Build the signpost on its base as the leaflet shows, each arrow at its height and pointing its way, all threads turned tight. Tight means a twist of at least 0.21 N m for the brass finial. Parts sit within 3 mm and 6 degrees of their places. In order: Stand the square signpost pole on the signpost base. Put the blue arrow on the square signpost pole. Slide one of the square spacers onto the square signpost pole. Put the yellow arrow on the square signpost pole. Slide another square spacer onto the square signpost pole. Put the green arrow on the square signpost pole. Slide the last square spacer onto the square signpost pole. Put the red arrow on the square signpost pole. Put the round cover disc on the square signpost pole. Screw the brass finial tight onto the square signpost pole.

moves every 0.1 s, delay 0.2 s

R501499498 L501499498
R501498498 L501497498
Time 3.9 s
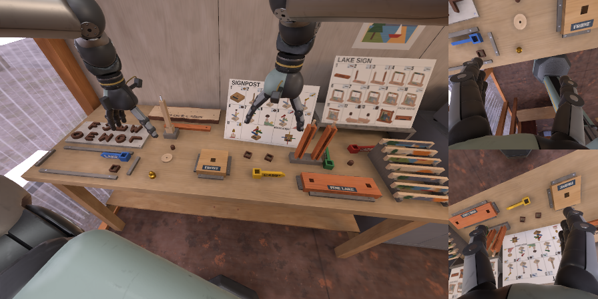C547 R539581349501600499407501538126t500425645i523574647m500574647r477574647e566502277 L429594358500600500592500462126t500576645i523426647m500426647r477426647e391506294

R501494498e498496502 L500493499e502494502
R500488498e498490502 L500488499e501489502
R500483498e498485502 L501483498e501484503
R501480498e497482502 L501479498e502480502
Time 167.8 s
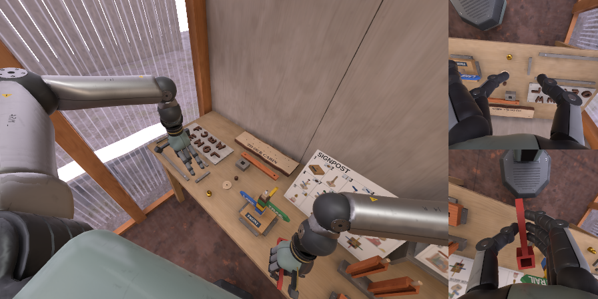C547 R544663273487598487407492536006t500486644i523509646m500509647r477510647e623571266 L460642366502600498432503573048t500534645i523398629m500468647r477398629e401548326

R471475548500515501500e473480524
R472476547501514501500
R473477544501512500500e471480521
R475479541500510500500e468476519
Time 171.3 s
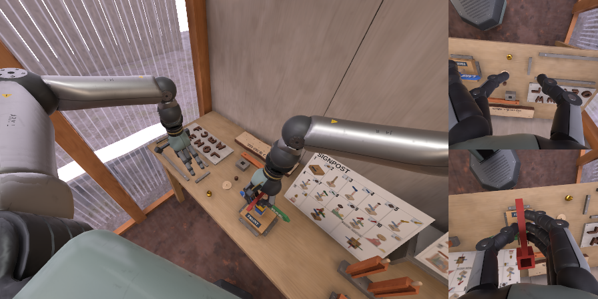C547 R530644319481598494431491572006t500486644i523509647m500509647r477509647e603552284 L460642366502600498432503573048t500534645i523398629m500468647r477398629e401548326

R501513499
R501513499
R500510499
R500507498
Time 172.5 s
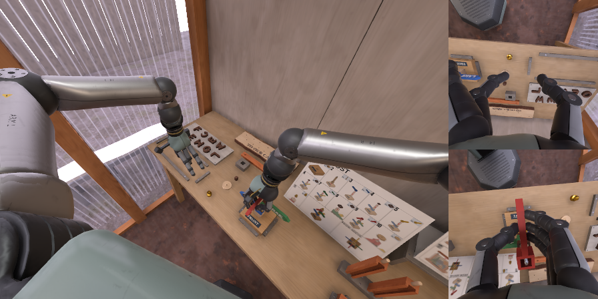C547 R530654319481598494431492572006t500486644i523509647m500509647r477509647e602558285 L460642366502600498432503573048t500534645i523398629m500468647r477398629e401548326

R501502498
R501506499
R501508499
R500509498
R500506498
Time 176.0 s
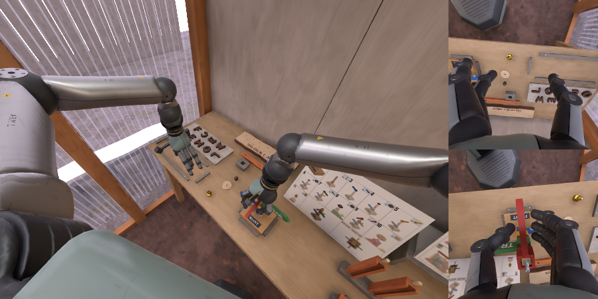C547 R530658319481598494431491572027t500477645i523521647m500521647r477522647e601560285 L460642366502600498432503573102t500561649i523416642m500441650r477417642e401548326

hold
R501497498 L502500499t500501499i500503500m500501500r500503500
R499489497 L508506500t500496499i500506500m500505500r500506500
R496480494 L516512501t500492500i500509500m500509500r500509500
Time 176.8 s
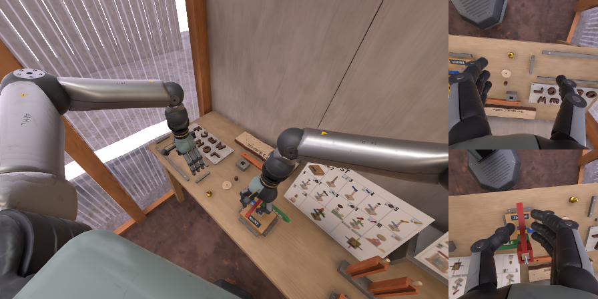C547 R527650316481598494431491572027t500477645i523521647m500521647r477522647e602556285 L467649367502600498432503573111t500566645i523437647m500437647r477437647e409551331

R550493475e543495468 L542533506t500494500i500511500m500511500r500511500
R558496476e545496462 L546536507t500494500i500512500m500511500r500512500
R560496478e540494459 L545536508t500493499i500505500m500510500r500505500
R559497477e538495455 L541537507t500492499i500505500m500505500r500505500
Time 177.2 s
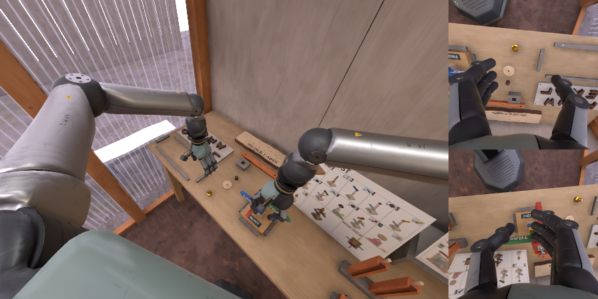C547 R543644306481598494431491572027t500477645i523521647m500522647r477522647e619551271 L484662370501600498431503573091t500558645i523450646m500449647r477449647e428558339

R558497478e534496453 L536533506t500491500i500503500m500504500r500504500
R559496478e530497451 L531530505t500499500i500501500m500501500r500501500
R559496478e524498452 L524527504t500495501i500505500m500505500r500505500
R559497478e520499452 L518525503t500500499i500501500m500501500r500501500
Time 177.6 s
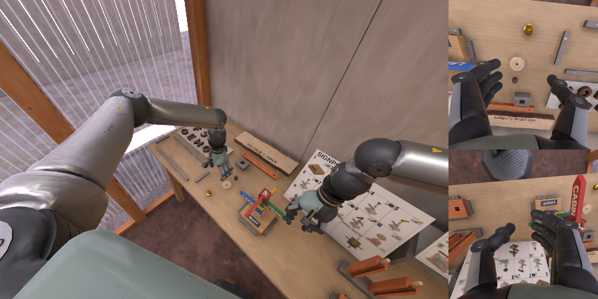C547 R565643298481598494431491572027t500477645i523521647m500522647r477522647e631550255 L500676373501600497431503573078t500551645i523455646m500456647r477455647e443566340

R558497479e516502454 L509521501t500496500i500501500
R556497480e512501458 L502516500502500500500t500496500i500501500m500501500r500501500
R549497482e508500466 L499509500t500489500i500505500m500505500r500505500
R543497484 L499503500t500499500i500499500m500499500r500499500
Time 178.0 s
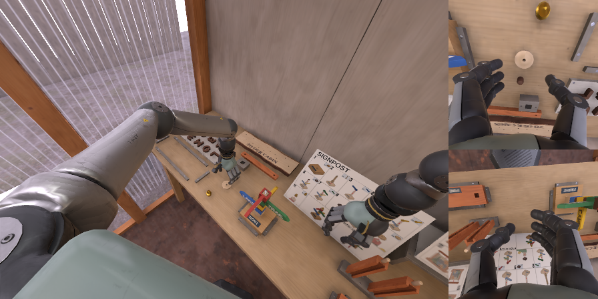C547 R591642289481598494431491572027t500477645i523521647m500522647r477522647e640549233 L508687375502600497431503572073t500549645i523457647m500458647r477458647e455574339

R537497486 Lt500498500i500500501m500499500r500499500
R530498489e501493486 Lt500502500i500497500m500497500
R524498491 Lm500498500
R517498494 Lr500499500
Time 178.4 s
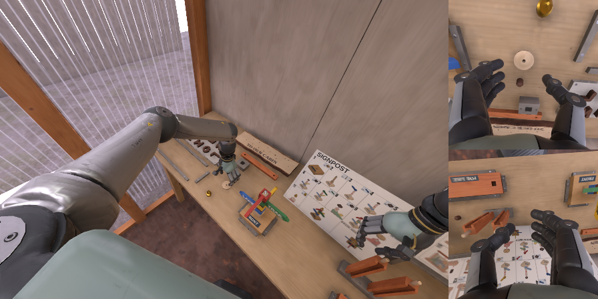C547 R612642281480598494431491572027t500477645i523521647m500522647r477522647e643550216 L508691375501600499431502572067t500544645i523458647m500459647r477458647e456576339

R508499496
L498499499
hold
R498498499
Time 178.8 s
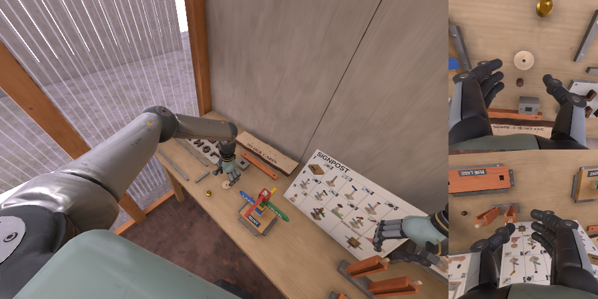C547 R619641279480598494431491572027t500477645i523521647m500522647r477522647e643549214 L508690375501600499431502572069t500544645i523457647m500457647r477457647e456576339

hold
hold
hold
hold
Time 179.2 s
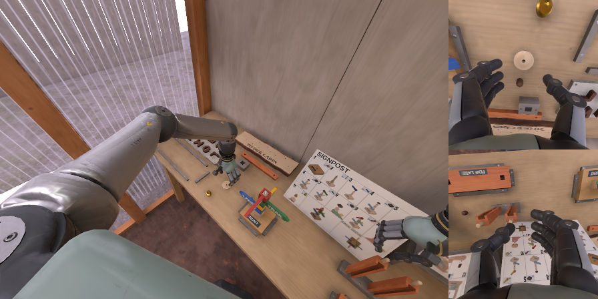C547 R619641279481598494431491572027t500477645i523521647m500522647r477522647e643549214 L508690375502600499431502572069t500544645i523457647m500457647r477457647e456576339

R497499500
hold
R497499500
hold
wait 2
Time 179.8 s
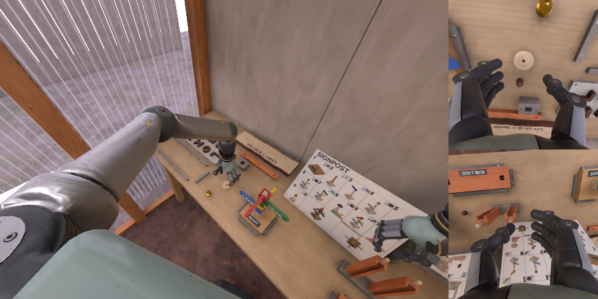C547 R618641279481598494431491572027t500477645i523521647m500522647r477522647e643549214 L508690375502600499431502572069t500544645i523457647m500457647r477457647e456576339

L499508498
L499518498
L498525497
L499526498t500498500i500502500m500502500r500502500
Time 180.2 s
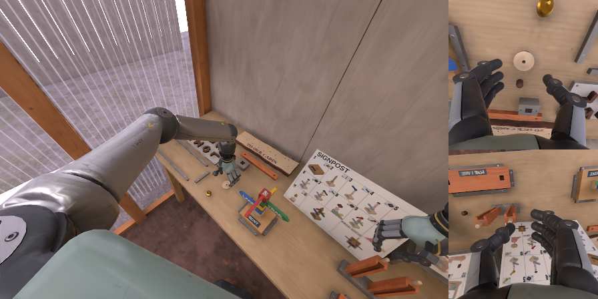C547 R618641279481598494431491572027t500477645i523521647m500522647r477522647e644549214 L508693375502600498431502572069t500544645i523457647m500457647r477457647e456577339

L498524498t500497500m500501500
L499521498500501499500t500494500i500503500m500503500r500503500
L498516499t500499500i500501500m500501500r500501500
L499511499
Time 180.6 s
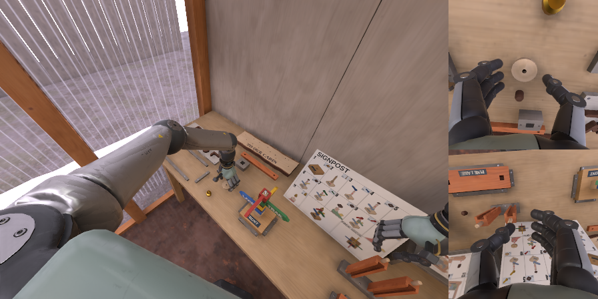C547 R618641279481598494431491572027t500477645i523521647m500522647r477522647e643549214 L508704374502600498431503572067t500543645i523458647m500458647r477459647e461585336

L498505499
L499501499
Lt500496500i500503500m500503500r500503500
Lt500493500i500507500m500507500r500507500
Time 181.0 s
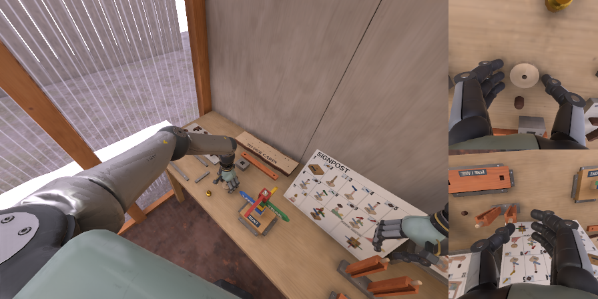C547 R618641280481598494431491572027t500477645i523521647m500522647r477522647e643549214 L508708374502600498431503573065t500541645i523459647m500459647r477459647e463589334

Lt500489500i500510500m500510500r500510500
Lt500488500i500512500m500512500r500512500
Lt500488500i500511500m500511500r500510500
Lt500496500i500502500m500502500r500502500
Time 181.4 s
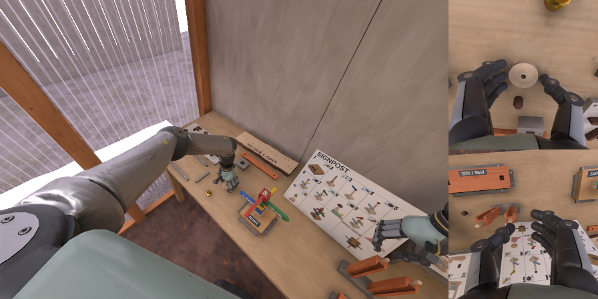C547 R618641280481598494431491572027t500477645i523521647m500522647r477522647e644549214 L508708375502600498431502573053t500537645i523466647m500466647r477466647e464589334

Lt500493498i500501499m500502499r500501499
Lt500489497i500502499m500505498r500502499
L499499498
L499496498t500489498i500504500m500509499r500504500
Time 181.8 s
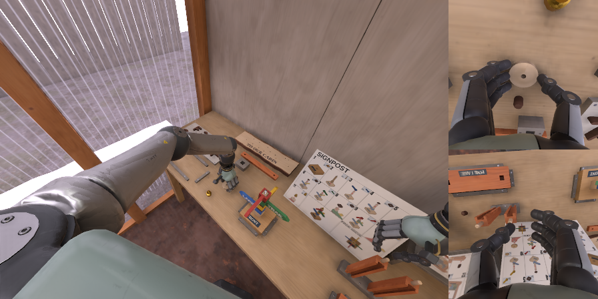C547 R618641280481598494431491572027t500477645i523521647m500522647r477522647e643549214 L508708374502600498431502573046t500533645i523472646m500469647r477472646e464589334

L498492498m500511498r500504499
L498488499i500504500m500513498
L499485499i500505499m500514497r500503499
L499484498t500491498r500502500
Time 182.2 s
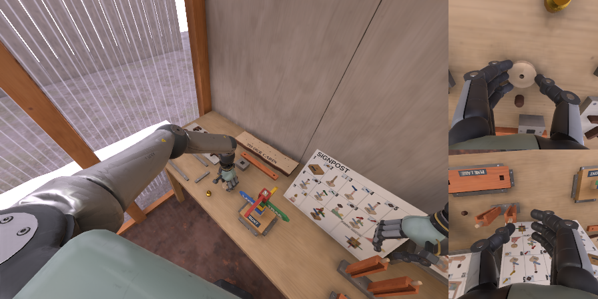C547 R618641279481598494431491572027t500477645i523521647m500522647r477522647e643549214 L508706374502600498432503573044t500529644i523474646m500467647r477476646e462588335

L499485499
L498487499
L499490499
L499494499499499500500
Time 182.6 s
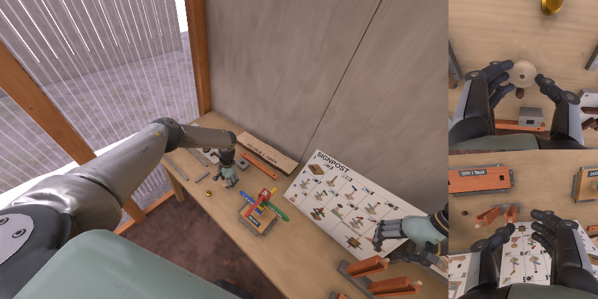C547 R618641279481598494431491572027t500477645i523521647m500522647r477522647e643549214 L508699374502600498432503573044t500530645i523475646m500468647r477478645e458583337

hold
L499499499500500500500
hold
hold
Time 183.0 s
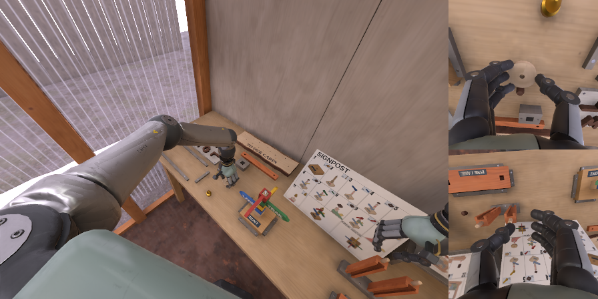C547 R618641279481598494431491572027t500477645i523521647m500522647r477522647e643549214 L508698374502600498431503572044t500530645i523475646m500468647r477478645e458582337

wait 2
L502491494
L507483489
L511475486e498483504
L514470483e499480504
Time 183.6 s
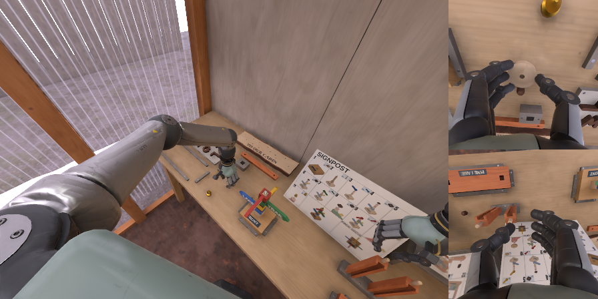C547 R618641279481598494431491572027t500477645i523521647m500522647r477522647e643549214 L509697373502600498431503573044t500530645i523475646m500468647r477478645e458581338

L517463480499500500500e500479504
L519458477499499500500e501479504
L521452476e502475503
L522448474e505472502
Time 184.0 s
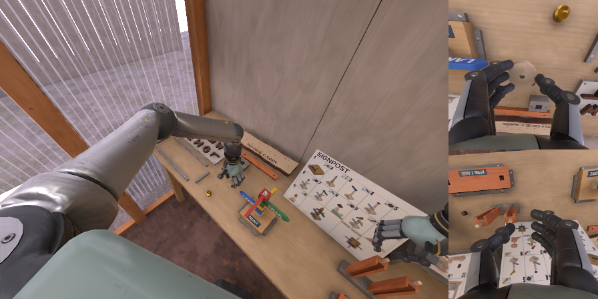C547 R618641279481598494431491572027t500477645i523521647m500522647r477522647e643549214 L515684366502600498431503573044t500530645i523475646m500468647r477478645e455573340

L522445474499500500500
L523444474e512467500
L524446473499500499500e516458497
L525450472e521458494
